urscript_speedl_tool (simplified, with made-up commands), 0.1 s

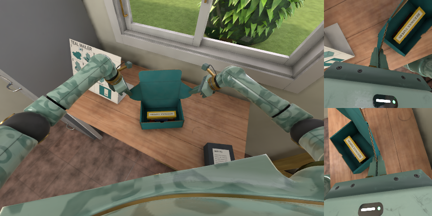R 158 495 437, -58 76 29, 43 -1 90, 2. L -170 492 423, 27 95 15, 47 1 -88, 2. Base. Head -10 56. Camera 672, 0 83 56, 100 0 0

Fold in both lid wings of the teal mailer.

right: speedl(in_tool([-0.002, -0.041, -0.001, -0.44, 0.00, 0.51]), a=5)
right: rq_move(254)
left: speedl(in_tool([-0.002, 0.038, 0.001, 0.20, 0.00, -0.66]), a=5)
left: rq_move(255)
set_base([0.000, 0.000, 0.00])
set_head([0.00, 0.00])
